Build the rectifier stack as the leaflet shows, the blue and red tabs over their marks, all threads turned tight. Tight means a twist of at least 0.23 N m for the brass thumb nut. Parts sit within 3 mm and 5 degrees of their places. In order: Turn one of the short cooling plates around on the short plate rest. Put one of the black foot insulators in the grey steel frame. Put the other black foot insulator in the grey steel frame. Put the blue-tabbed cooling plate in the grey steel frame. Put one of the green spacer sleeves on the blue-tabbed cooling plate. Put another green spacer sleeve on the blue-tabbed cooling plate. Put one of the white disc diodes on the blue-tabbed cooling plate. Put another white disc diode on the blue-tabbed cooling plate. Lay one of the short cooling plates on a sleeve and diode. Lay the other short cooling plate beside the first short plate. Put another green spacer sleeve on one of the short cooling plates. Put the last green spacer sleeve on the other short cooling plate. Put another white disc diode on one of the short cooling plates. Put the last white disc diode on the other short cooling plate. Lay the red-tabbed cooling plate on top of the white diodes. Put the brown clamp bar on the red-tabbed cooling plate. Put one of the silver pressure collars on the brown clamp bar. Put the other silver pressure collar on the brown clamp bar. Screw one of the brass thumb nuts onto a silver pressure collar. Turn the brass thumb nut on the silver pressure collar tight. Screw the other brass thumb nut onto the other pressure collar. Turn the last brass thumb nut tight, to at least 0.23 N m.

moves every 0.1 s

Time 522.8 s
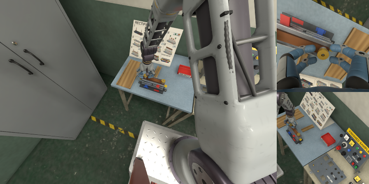C561 R513648364500600500401500487034t518475630i518525630m482524630r482476630e527504317

R500500500500442500500
R500500500500442500500
R500500500500441500500
R500500500500441500500
R500500500500442500500
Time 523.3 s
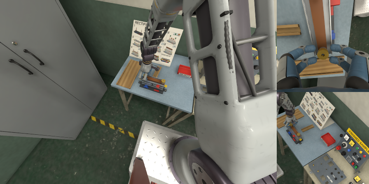C561 R513647364500600500464500407034t518475630i518525630m482524630r482476630e527504317

R500500500500446499500
R500500500500465499500
R500500500500487500500
hold
R500500500
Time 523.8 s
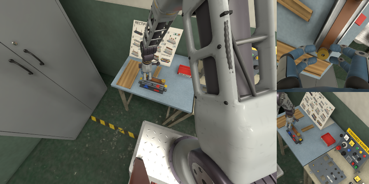C561 R513647364500600500515500401034t518475630i518525630m482524630r482476630e527504317

R500500500500500500500t501501500i500499500m500499500r500501500
Rt501505500i500495500m500495500r500505500
hold
Rt500504500i500495500m500495500
Rt500502500i500495500m500495500r500505500
R500500500500501500500t500502500i500495500m500495500
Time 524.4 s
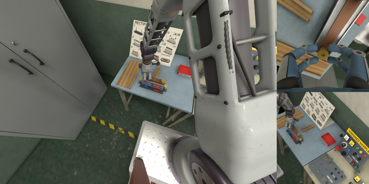C561 R513647364500600500515500401023t519481630i518519630m482519630r482481630e527504317

Rt500502500i500495500m500495500r500505500
Rt500503500i500495500m500495500r500505500
Rt500504500i500495500m500495500r500505500
Rt500504500i500495500m500495500r500505500
R500500500500504500500t500504500i500495500m500500501r500505500
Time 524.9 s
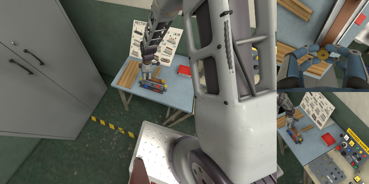C561 R513647364500600500514500401011t519485631i518512630m482512631r482488630e527504317

R500500500500524500500t500504500i500495500m500501500r500505500
R500500500500545500500t500504500i500495500r500505500
R500500500500557500500t500504500i500495500r500505500
R500500500500560500500t500504500i500496500r500504500
R500501500500560500500t500504500
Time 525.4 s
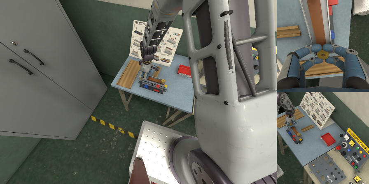C561 R513647364500600500441500419000t519491631i518507631m482513631r482493631e527504317

R500501500500560500500t500500499m500498499
R500501500500560500500t500502497i500494496m500494497r500506496
R500501500500560500500t500504496i500490494m500491495r500509494
R500501500501560500500t500506496i500489493m500491495r500510493
R500500500501560500500m500491496r500510494
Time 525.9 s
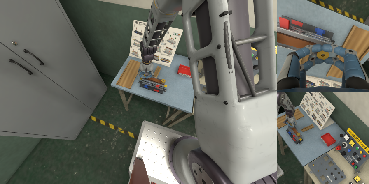C561 R513648364500600500401500515000t519492629i518505630m482510629r482495630e527504317

R500500500500560501500
R500500500500560501500
R500500500500560500500
R500500500500560500500
R500500500500560501500
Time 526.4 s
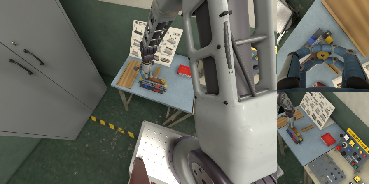C561 R513648364500600500467500594000t519492629i518505630m482509629r482495630e527504317

R500500500500560501500
R500500500500560500500
R500500500500558500500
R500500500500545500500
R500500500500530501500
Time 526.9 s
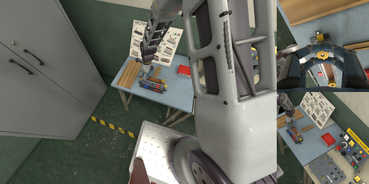C561 R513648364500600500562500578000t519492629i518505630m482510629r482496630e527505317

R500500500500523501500
R500500500500522500500
R499500500500522500500
R499500500500521500500
R500500500500516500500
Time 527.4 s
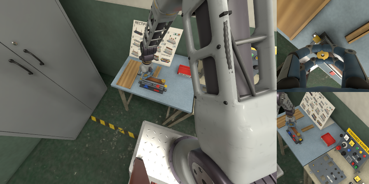C561 R513648364500600500588500548000t519492629i518504630m482510629r482496630e527505317

R500500500500510500500
R500500500500508501500t499506497i500492495m500490494r500508495
R500500500500508501500m500490495
R500500500500507500500
R500500500500507500500i500492496
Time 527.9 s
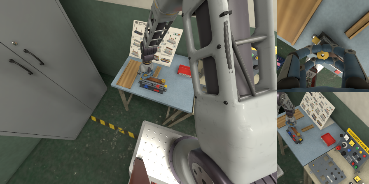C561 R513648364500600500594500534000t518492630i518504630m482510629r482497630e527505317

R500500500500508500500
R500499500500508500500m500492496r500507496
R500499500500508500500
R500500500500508500500
R500500500500508500500
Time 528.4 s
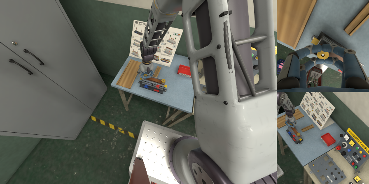C561 R513648364500600500598500521000t518492630i518504630m482510630r482497630e527505317

R500500500500508500500
R500500500500508500500
R500500500500508500500
R500500500500508500500
R500500500500508500500t500507495m500491495
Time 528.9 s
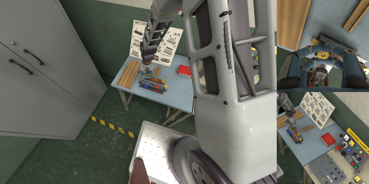C561 R513648364500600500600500508000t518492630i518504630m482510630r482498630e527504317

R500500500500508500500
R500500500500508500500
R500500500500508500500
R500500500500508500500r499505497
R500500500500497500500
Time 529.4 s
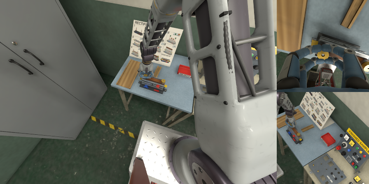C561 R513648364500600500600500495000t518491630i518503630m482510630r482498630e527504317

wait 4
Rt500504498i500496498m500496498r500503499
Rt500501500i500499500m500499500r500501500
Rt500499500i500501500m500501500r500499500
R500500500
Rt500499499i500501499m500501499r500498499
Rt500499500i500501500r500498500
Rt500495500i500506500m500505500r500493500
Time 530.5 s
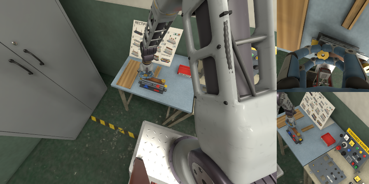C561 R513648364500600500600500501000t518489630i518505630m482512629r482497630e527504317

R500499500t500489502i500515501m500510501r500484501
R500499500499500500500t500485502i500521500m500513501r500477500
Rt500488501i500527500m500513501r500472500
Rt500490500i500521499m500511500r500478499
R500497500t500491501i500511500m500511503r500489500
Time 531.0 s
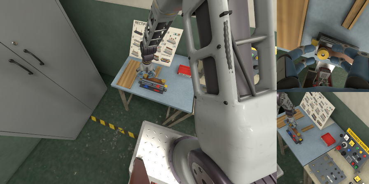C561 R513647364500600500600500501044t518472631i518531629m482528631r482469629e527504317

R500482500t500490506i500506505m500511508r500493505
R500465499500501500500t500489510i500506510m500509510r500494510
R503452498t500491512i500504511m500511513r500493513
R506447496t500494509i500507511m500508509r500493511
R512446491t500498504r500496507
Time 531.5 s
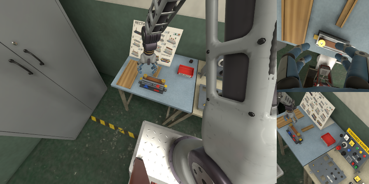C561 R514626363500600500600500501067t518458645i518541643m482544646r482457643e530493307

R517448486t500497501m500500501
R522454483t500500499m500498499
R523460482t500501499
R520468484
R515476488t500499500
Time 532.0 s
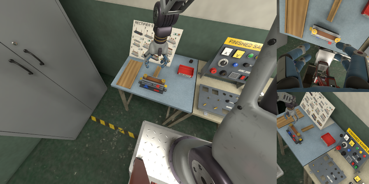C561 R525605355500600500600500501069t518459645i518543645m482543645r482457645e539477289

R508487493
hold
hold
hold
R500500500
